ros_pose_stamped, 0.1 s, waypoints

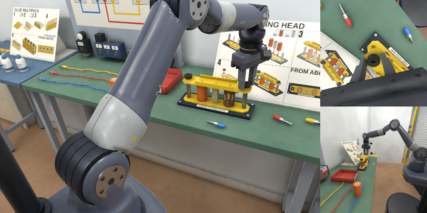R 652 -15 117, 0 0 -100, -96 27 0, 36. Camera -81 -358 565, 57 61 -56, 68 -72 -9
pose: {position: {x: 0.6522, y: -0.0149, z: 0.1169}, orientation: {x: -0.606, y: 0.796, z: 0.000, w: 0.000}}
gripper: {position: 0.0360}

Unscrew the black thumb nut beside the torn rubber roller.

pose: {position: {x: 0.6518, y: -0.0149, z: 0.1168}, orientation: {x: -0.491, y: 0.871, z: 0.001, w: 0.000}}
